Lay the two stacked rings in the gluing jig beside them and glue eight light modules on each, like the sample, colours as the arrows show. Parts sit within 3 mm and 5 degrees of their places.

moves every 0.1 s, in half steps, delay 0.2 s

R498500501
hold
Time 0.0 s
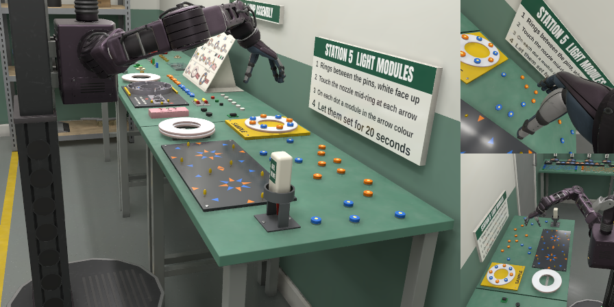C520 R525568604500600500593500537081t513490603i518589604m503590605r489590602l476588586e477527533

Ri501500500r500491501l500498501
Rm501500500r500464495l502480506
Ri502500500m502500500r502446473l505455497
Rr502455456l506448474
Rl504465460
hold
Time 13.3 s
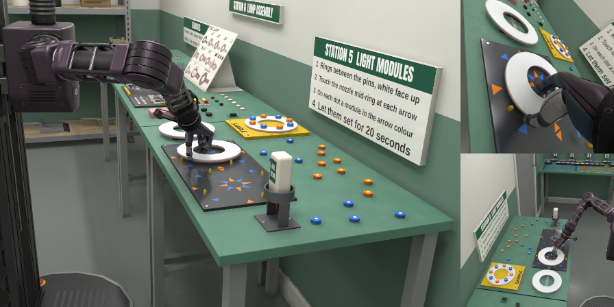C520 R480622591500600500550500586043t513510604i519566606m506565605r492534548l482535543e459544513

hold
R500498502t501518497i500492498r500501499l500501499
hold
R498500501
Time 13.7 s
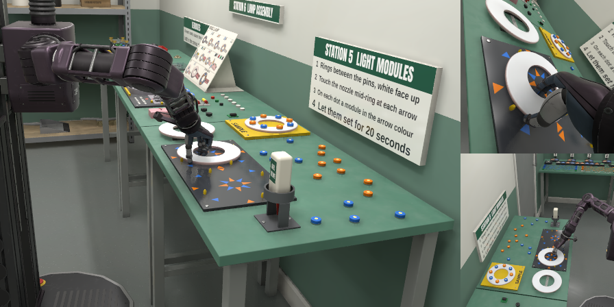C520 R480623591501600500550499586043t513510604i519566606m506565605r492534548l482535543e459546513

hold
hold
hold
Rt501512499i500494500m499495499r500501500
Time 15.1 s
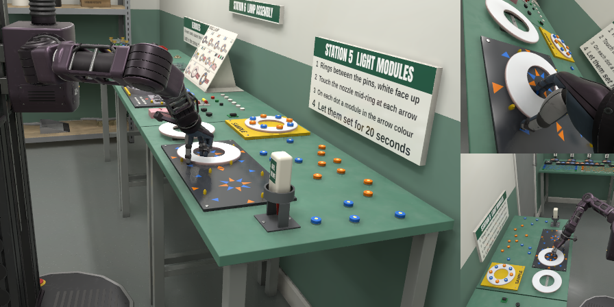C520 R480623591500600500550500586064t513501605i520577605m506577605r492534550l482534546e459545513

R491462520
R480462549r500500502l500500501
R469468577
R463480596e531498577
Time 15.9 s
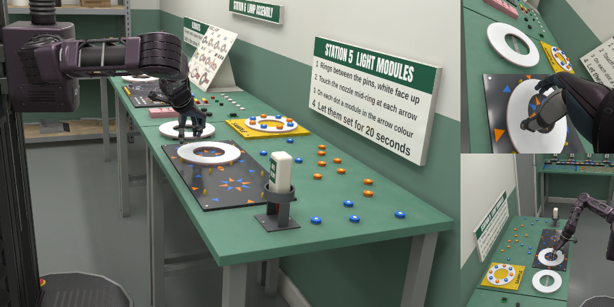C520 R472613610500600500550500586063t512501605i520577605m506577605r492534555l482533550e464541528

R459500605e506510606
R460504601
R461512594
R469520571
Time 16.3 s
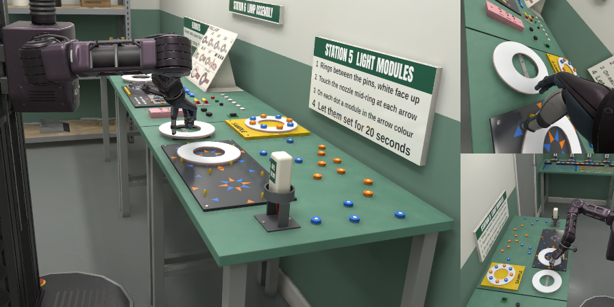C520 R464613631500600500550500586063t512501605i520577605m506577605r492534555l482533550e467544549

R481526545
R491518520
R497508505
hold
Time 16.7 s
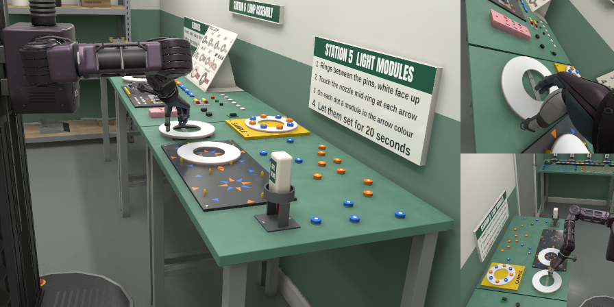C520 R458617645500600499550501586063t513501605i520577605m506577605r492534555l482533550e466549565

hold
hold
R499500496
R500500492
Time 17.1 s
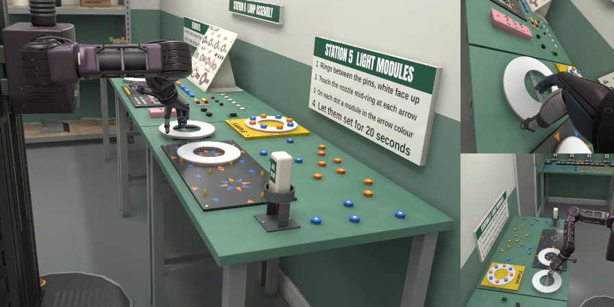C520 R458618646500600500551500586063t513501605i520577605m506577605r492534555l482533550e466550565

R500504492
R500510498
R500516500
R498518501
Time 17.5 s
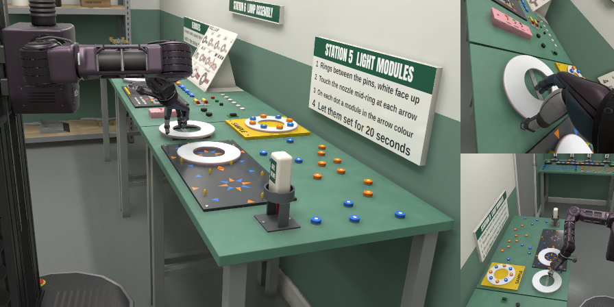C520 R458619645500600500550500586063t513501605i520577605m506577605r492534555l482533550e466550564

R498514500e501502504
R498508500e499498504
hold
R498502501
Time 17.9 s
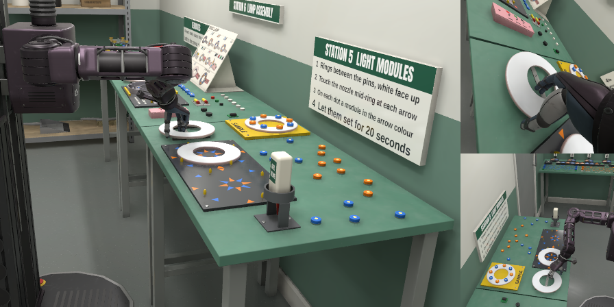C520 R459622645500600500550500586063t513501605i520577605m506577605r492534555l482533550e466552565

hold
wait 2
Rt500512500i500487500m500488500
hold
Rt500511500i500488500m500488500
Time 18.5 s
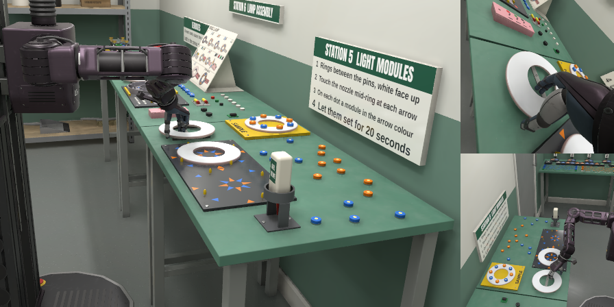C520 R458622645500600500550500586063t513501605i520577605m506577605r492534555l482533550e466552565

Rt500498500i500501500
Rt500504500i500498500m500498499
Rt501512499i499495500m499497499r500500498l500500498
Rt501519497i499491499m499495498l501500498
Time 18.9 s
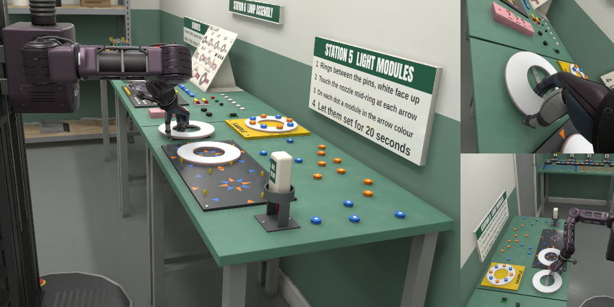C520 R458622645500600500550500586046t512508605i520567605m506566606r492534555l482533550e466552565

Rt501517498m499494498r500500497
Rt501518497i500489498m500491498l501501498
Rr500500498
Rr500500498l500500498
Rr500500498l500500498
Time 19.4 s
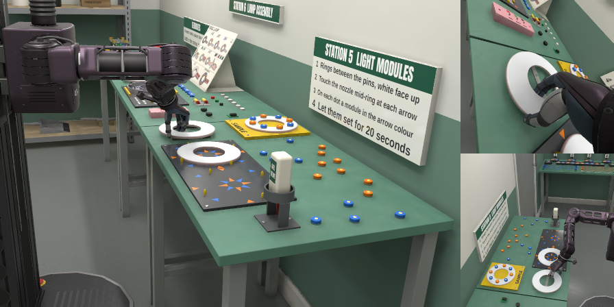C520 R458622645500600500550500586043t512511605i519567605m505566605r492534552l483533548e466552565

hold
Ri499491499r500500498l500500498
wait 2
R498484501r499501499l500501499
R499470498
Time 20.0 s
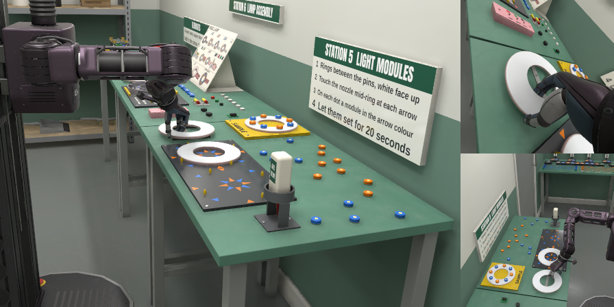C520 R458622645500600500550500586043t512510604i520566605m506565605r492534549l482533544e466552565

R507456481
R516452459
R525462430r500501499l500501499
R532480409e505472402
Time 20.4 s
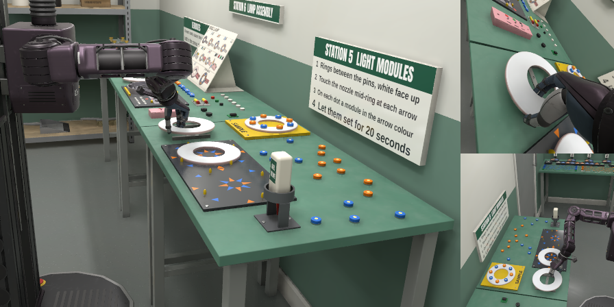C520 R459617643500600500551500586043t512510604i520566605m506566605r491534548l482534544e467548563

R536492400500500502500e499478393
R538498398e492484395
R538500398e484488393
R536500400e477486398
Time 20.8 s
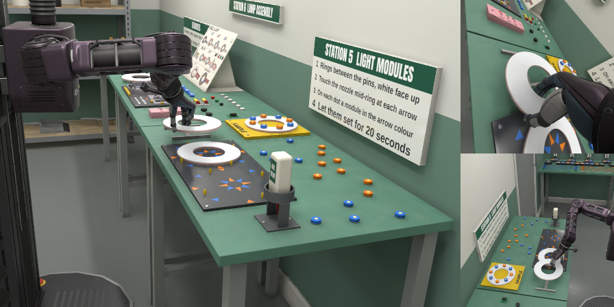C520 R465612627500600500550500586043t512510604i520566605m506566605r491535547l482535543e467543545

R536500400e470484400
R536498400e465480405
R538498400e461482415
R538500400e456498416
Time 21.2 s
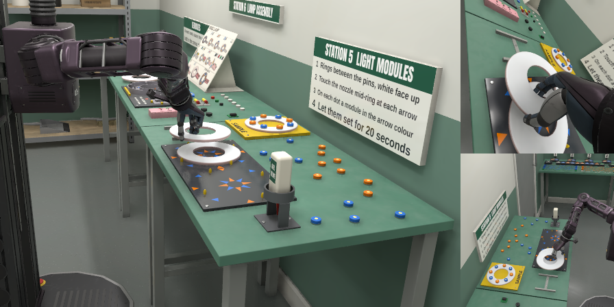C520 R473612606499600500550500586043t512510604i520566605m506566605r491535547l482535543e463540524

R538500400e449520410
R536500400e446530415
R536498398e444524423
R538498400e447524436
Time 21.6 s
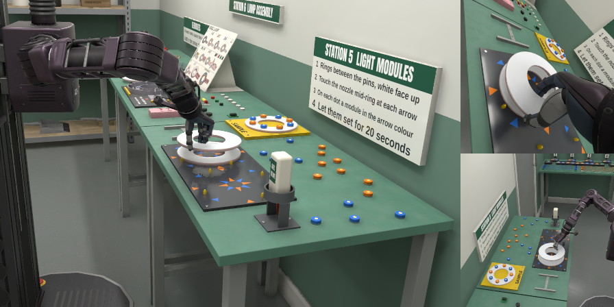C520 R481612585499600500551500586043t512510604i520566605m506566605r491535547l482535543e454540506

R538500400
R536502398
R536500400t503518497m499492498r500501499
R536502400
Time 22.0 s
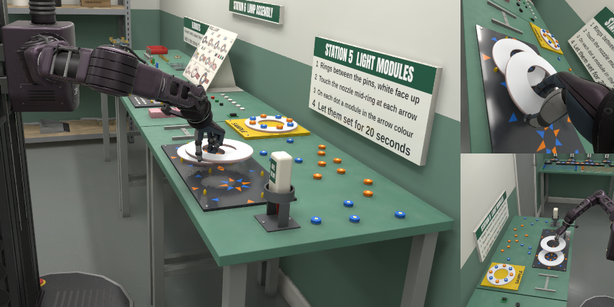C520 R489612564499600500551500586043t512510604i520566605m506566605r491535547l482535543e443545493

R534514407
R532528417
R522538443t500517497i500490498
R511538470
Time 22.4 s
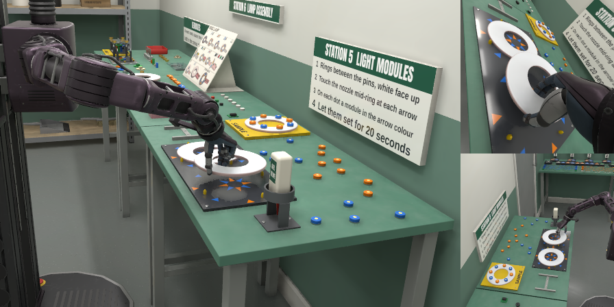C520 R496614544499600500551500586043t514510604i520567605m505566605r492536547l482535543e435549486

R502524492
R500508500
hold
hold
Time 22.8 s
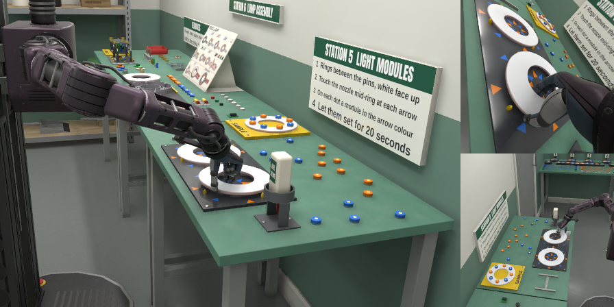C520 R499621535499600500550501586043t513510604i520566605m505565605r492536547l482535543e435553486

R498500501
R498504501
R498508501
R498510501
R498510501
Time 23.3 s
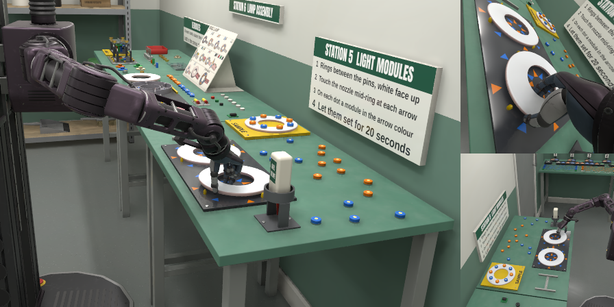C520 R499621535499600500550501586043t513510604i520566605m505565605r492536547l482535543e435553486

R498508501
R499506504
hold
R500498502
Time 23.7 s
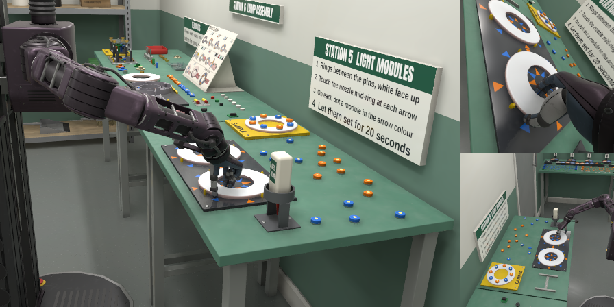C520 R499623535499600500551500586043t513510604i520566605m505565605r492536547l482535543e436554486

R498498501500500500500
hold
hold
hold
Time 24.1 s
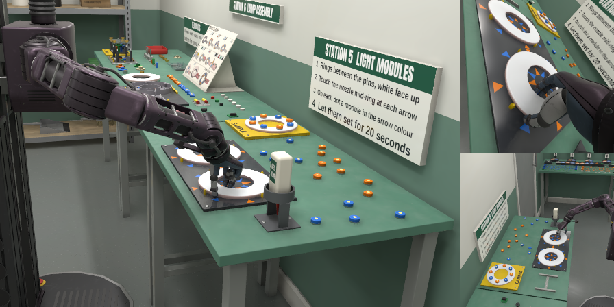C520 R499623535500600500551500586043t513509604i520566605m505565605r492536547l482535542e436554486

hold
Rt501516498i500493499m500494499
Rt500507500i500497500m500497500
Rt500499500i500501500m500501500
R500498502500498500500t500497500i500503500m500503500
Rt500496500i500505500m500505500
Rt500493500i500509500m500510500r500499503l500499503
Rt500495500i500507500
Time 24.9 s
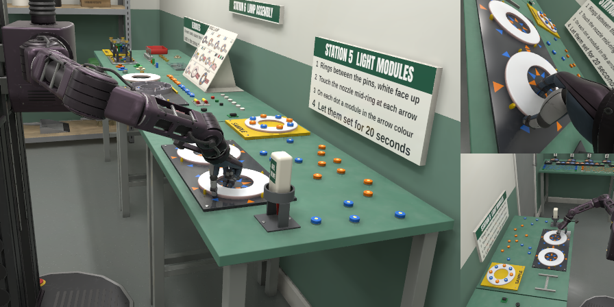C520 R499623536500600500550500587048t512507604i520568605m506567605r492536547l482535542e435554486

Rt500498500m500505500r500498506l501498505
R498490501r500499503l500500503
R498478501
R500464500r500500502l500500501
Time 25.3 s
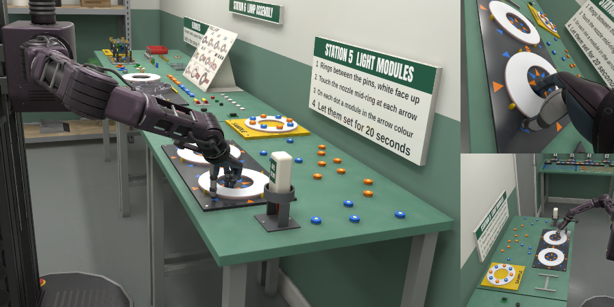C520 R499623536500600500550500587061t512502604i520575605m506576605r492534551l482534546e436554486

R500452500l500500501
R500430498500502500500l500500501
R503410497500504500500r500500502l500500501
R508396494500506500500
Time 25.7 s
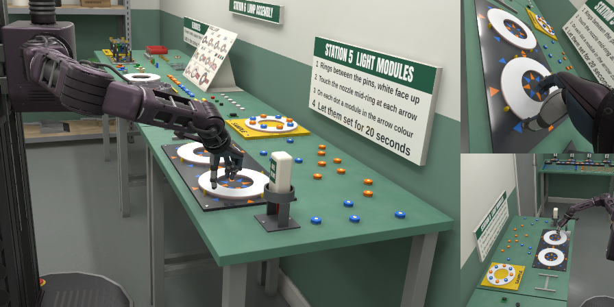C520 R499615535500600500550500587060t512503604i520576605m506575605r492534553l482534548e434552485

R513392489500510500500r500500502l501499502e489466495
R522394478500514500500
R532404470500520500500l501499501
R545424459500528500500
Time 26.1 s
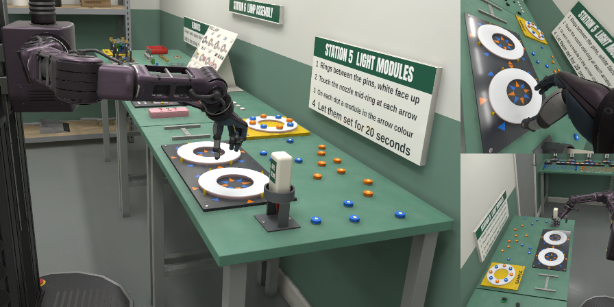C520 R501595533500600500555500584060t512503604i520576605m506575605r492534555l482533550e432546484

R553448449498534500500
R556474443498538500500
R558490444500538500500
R558500444500538500500
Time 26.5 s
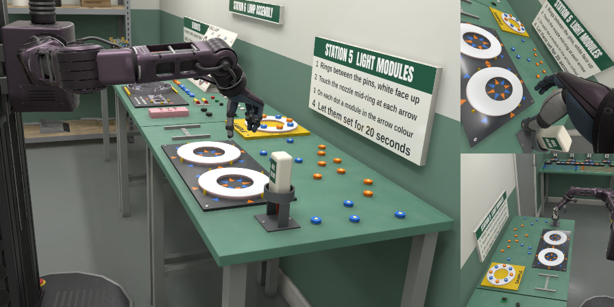C520 R511581524500600500571500571060t512503604i520576605m506575605r492534556l482533550e433542485

R558502444498538500500e524488522
R556502445499538498500e527488523
R551500448499536498500e527498523
R541506458498528500500e526502522
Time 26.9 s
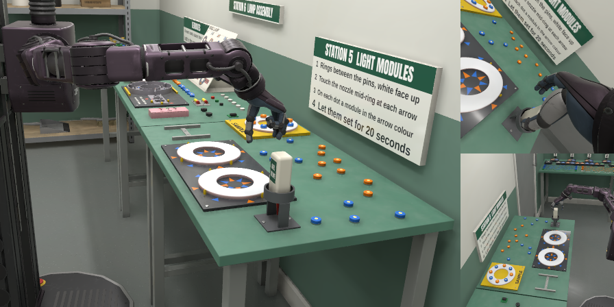C520 R523581512499600501587500550060t512503604i520576605m506575605r492534556l482533550e438540489

R529510472498520500500
R516506485
R505502495499504498500
hold
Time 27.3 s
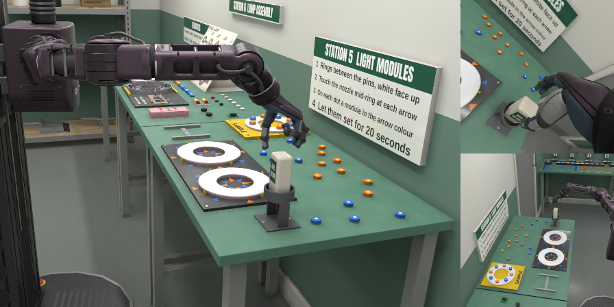C520 R531582504499600500594500533060t512503604i520576605m506575605r492534556l482533550e443540493

hold
hold
hold
R498510501
R496522499
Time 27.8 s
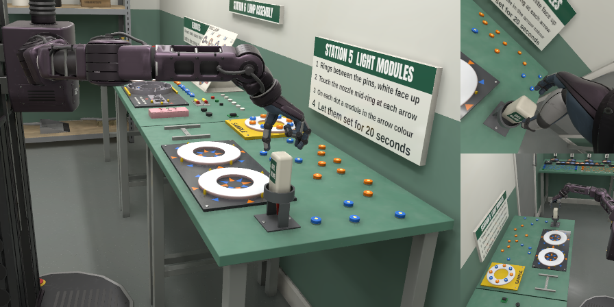C520 R531582504500600500595500532060t512503604i520576605m506575605r492534556l482533550e443540494

R496534499
R498540501
R498538501
R498530501
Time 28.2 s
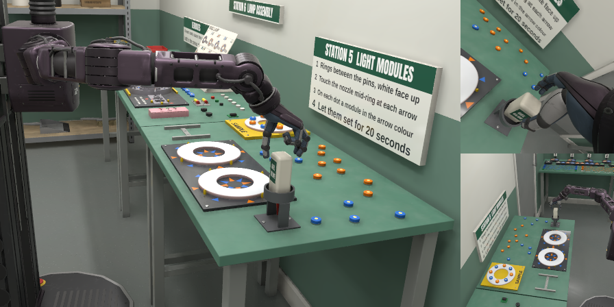C520 R531587503500600500595500533060t512503604i520576605m506575605r492534556l482533550e443542493

R498516501
hold
hold
hold
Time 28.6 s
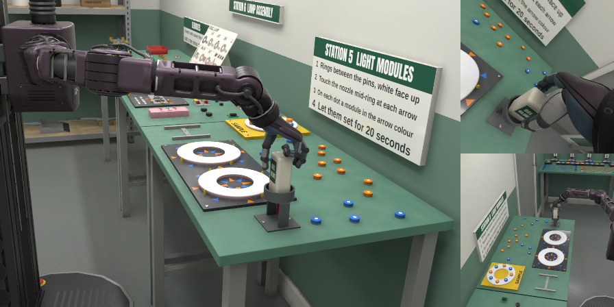C520 R531593503500600500595500533060t512503604i520576605m506575605r492534556l482533550e443544493

hold
hold
hold
R497498503
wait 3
Rt500513500i500486500m500488500
hold
Rt500512500i500487500m500488500
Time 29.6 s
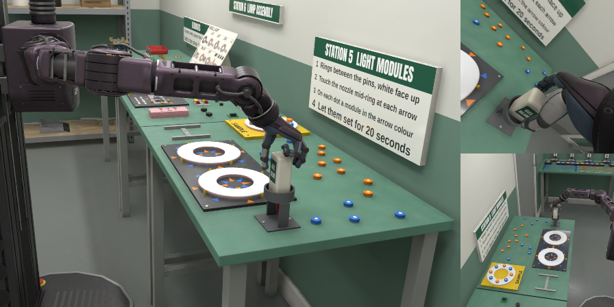C520 R531593503500600500595500533060t512503604i520575605m506575605r492534556l482533550e443544493

Rt500510500i500495500m499489500
Rt500508500i500496500m500495500
Rt500499500i499500500m500499500
Rt501506498i499496499m500497498r500500499l500500499
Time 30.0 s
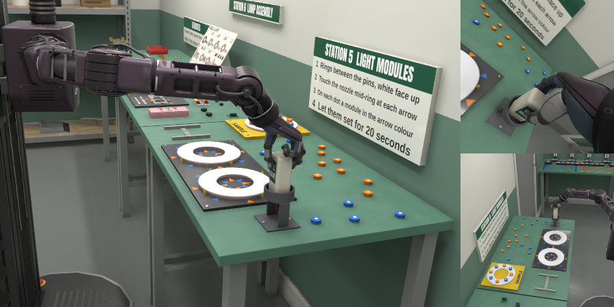C520 R531593503500600500595500533033t512516605i520562605m505561606r492534556l482533550e443544493

Rt501513497i499493499m499493498r500500497l500500498
Rt502519495i499491498m499491497
Rl501500498
Rt501519495i499490498m500490497r500500498l501500498
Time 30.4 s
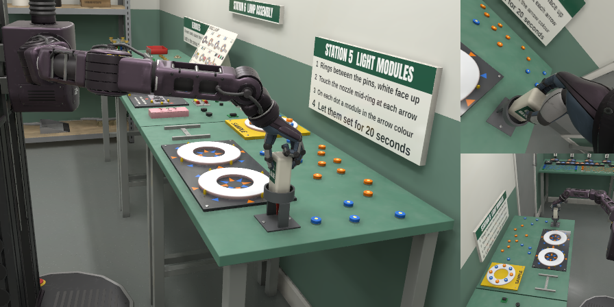C520 R531593503500600500595500533031t513516604i520561605m505561605r492534554l482533549e443544493

Rr500500498
Rr500500498l500500498
Rr500500498l500500498
hold
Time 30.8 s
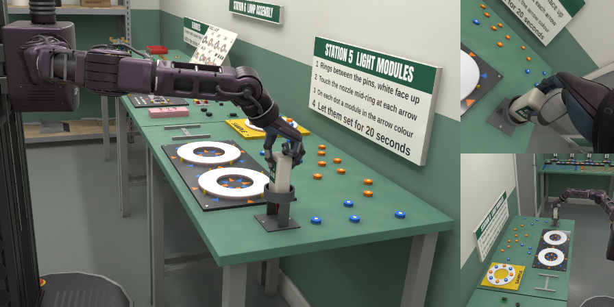C520 R531593503500600500595500533030t513517604i519560605m505560605r492534552l483533547e443544493

Rr500500498l500500498
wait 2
R498484501r500501498l500501499
R498472501
R498462501
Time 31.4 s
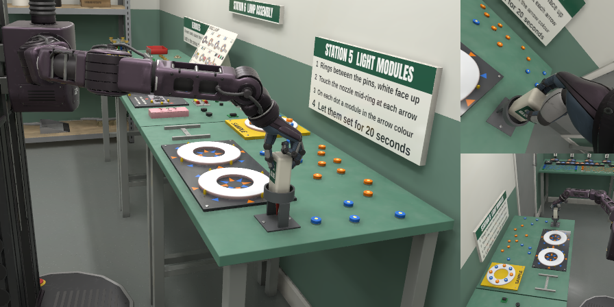C520 R531593503500600500595500533030t512517604i519560605m505560605r492534549l482533544e443544493

R497454503
R499434504t500519496r499501499l500501500
R497418505500498500500e504468509
R487422520500488500500e499466506
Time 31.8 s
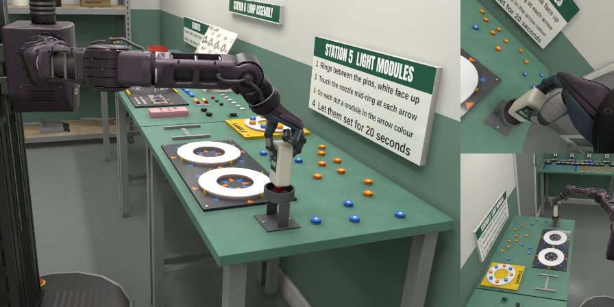C520 R531585504500600500595500533030t512517604i519560605m505560605r492535548l482534543e443542493

R474438539500476500500
R469466552500466502500
R466486558500462502500
R465496560500462500500
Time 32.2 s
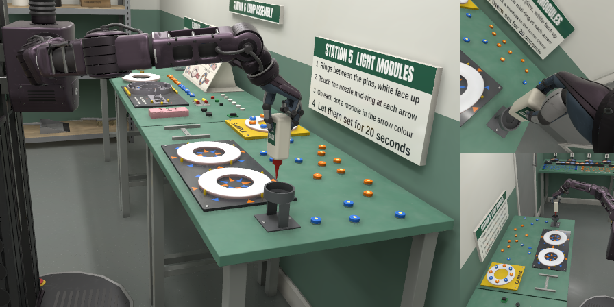C520 R528571508500600500590500543030t511517604i519560605m505560605r491535547l482535543e442536494

R465498560500462500500
R463498561500460500500
R463502561502460500500t503519495r500501500
R465516560502462500500e502502500
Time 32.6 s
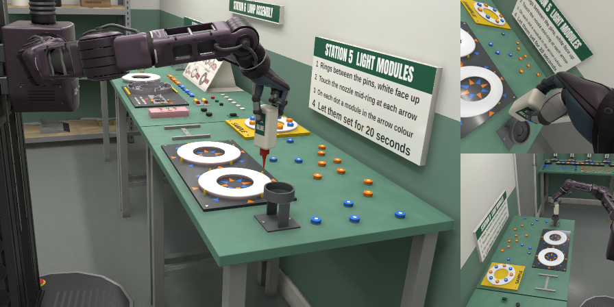C520 R522571520500600499576500565030t511517604i519560605m505560605r491535547l482535543e441537492

R466534556500464500500e502512499
R473560545500470500500e501524496
R482580531500480500500e503530497
R490578514
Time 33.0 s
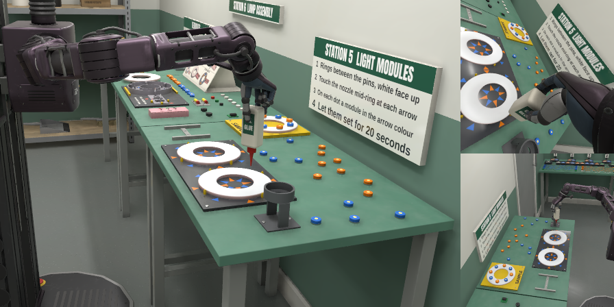C520 R515575532500600499556500583030t512517604i519560605m505560605r491536547l482535543e441538492

R495560505
R496530501
R498508501500500500500
hold
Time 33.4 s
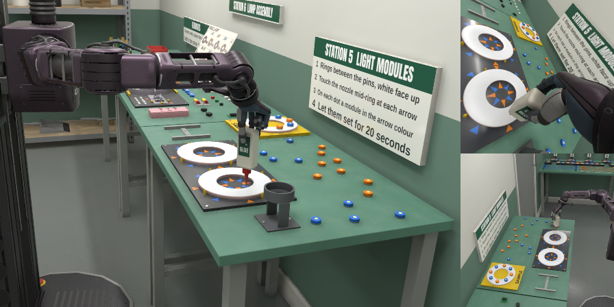C520 R514590534500600500551500586030t512517604i519560605m505560605r491536547l482535543e442543491

hold
R498498501
R498500501
R496502501
R496506501
R498512501
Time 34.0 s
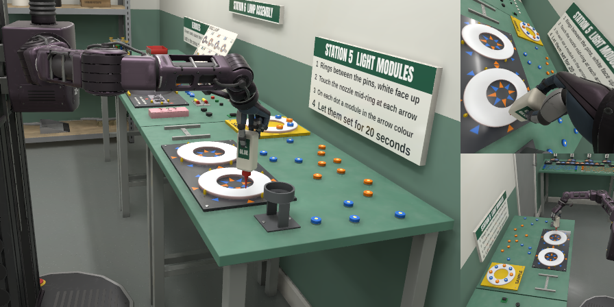C520 R514590534500600500551500586030t512517604i519560605m505560605r491536547l482535543e442544491

R499508504
R501496504
R513486515
R533484534
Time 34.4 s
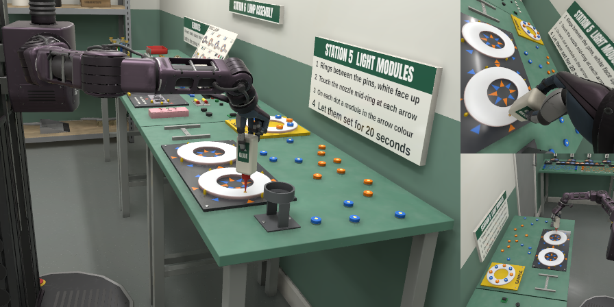C520 R514593534500600500551500586030t512517604i519560605m505560605r491536547l482535543e442545491

R547490546
R545500545
R530506532
R513510515
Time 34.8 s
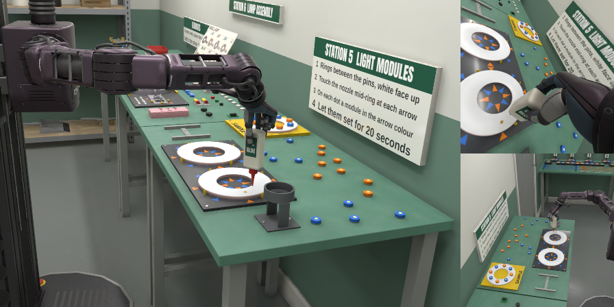C520 R519590539500600500551500586030t512517604i519560605m505560605r491536547l482535543e447544497

hold
R497494505
R498486524e503488507
R500484551e512482519
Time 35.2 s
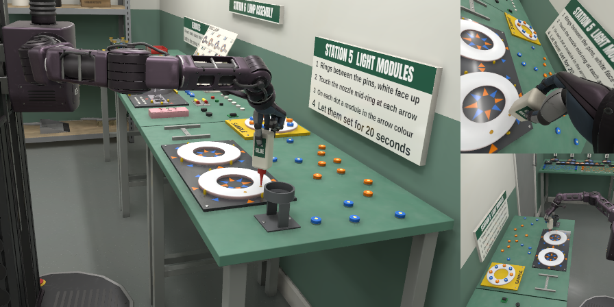C520 R524592543500600500551500586030t512517604i519560605m505560605r491536547l482535543e451545502

R501490566
R499500564t501519495i500490498
R500508545
R499512522
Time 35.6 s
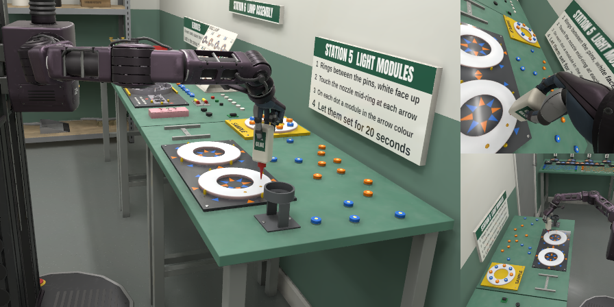C520 R524590551500600500551500586030t512517604i519560605m505560605r491536547l482535543e454543505

R496506507
R493494504
R484486517
R467484537
